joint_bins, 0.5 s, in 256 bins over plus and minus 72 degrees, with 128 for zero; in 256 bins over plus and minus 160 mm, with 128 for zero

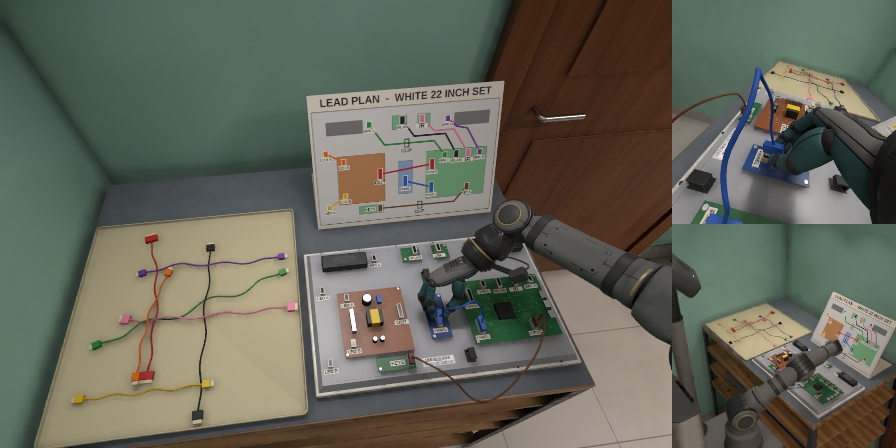R joints 17 57 41 67 14 75 -62, 486 185 904, -51 12 -85, 19 98 3, 10, tips 12 28 104, 17 50 105, 4 51 105. Torso joints 503. Base. Camera 208 414 1601, 58 -7 -81, -12 -99 0

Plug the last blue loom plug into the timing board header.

132 114 130 146 126 111 123 32 128 128 128 128 128 128 128 128 128 128 128 128 128
